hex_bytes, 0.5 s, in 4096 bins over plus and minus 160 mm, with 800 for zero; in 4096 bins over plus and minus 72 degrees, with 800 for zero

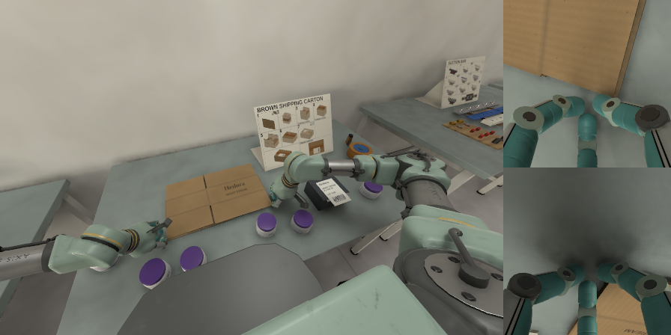R 103 573 400, -17 97 20, -97 -13 -19, 11, tips 0 -11 147, 13 12 149, -9 6 147. L -318 573 247, 0 88 47, 87 24 -44, 9, tips 0 15 148, 9 -6 147, -10 -5 147. Base. Head -20 44. Camera 593, 0 70 71, 100 0 0

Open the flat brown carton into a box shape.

7F97F2805800800800F3F8008008007E87CA7EF8008008007FD8027FE7FB8007FEF3D8007E67EE800800800800800800800800800800800
